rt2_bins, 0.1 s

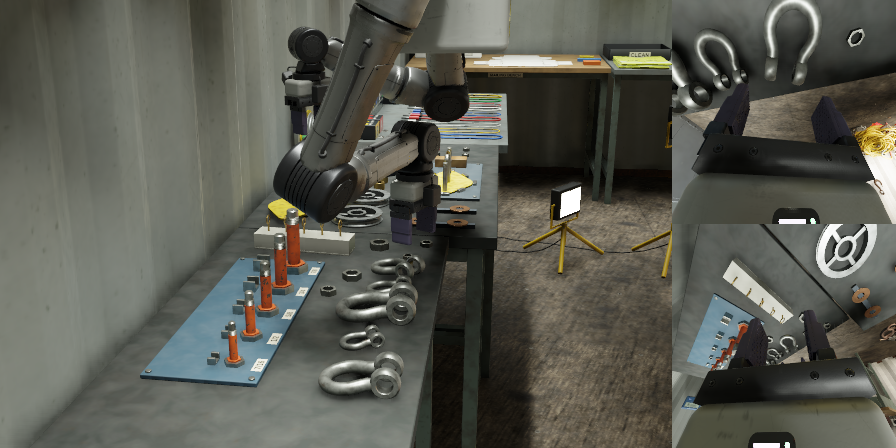R 294 -338 244, -1 0 -100, -67 -74 0, 46. L 58 -95 95, 0 0 -100, -46 -89 0, 78. Base. Camera -12 1426 597, 14 -94 -31, -99 -14 -2

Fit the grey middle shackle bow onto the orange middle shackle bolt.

0 128 128 128 128 128 128 129 130 128 117 128 128 128 43 128 128 128
